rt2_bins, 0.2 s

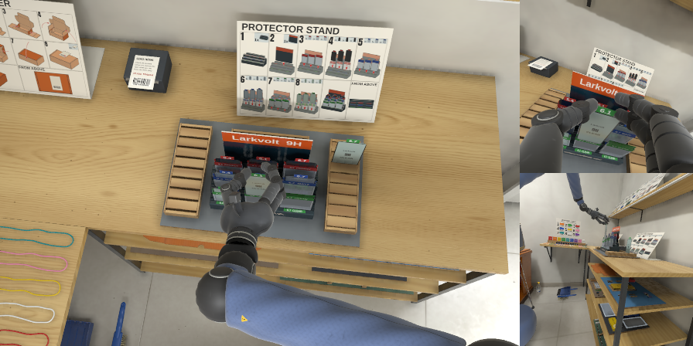R 911 -35 1167, 90 -14 -42, -3 -96 27, 27, tips 0 -25 176, 15 23 177, -15 25 178. Base. Camera 518 -47 2200, 36 0 -93, 1 -100 0

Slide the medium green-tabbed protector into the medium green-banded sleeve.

0 132 128 127 128 128 128 235 128 128 128 128 128 128 128 128 128 128 128 128
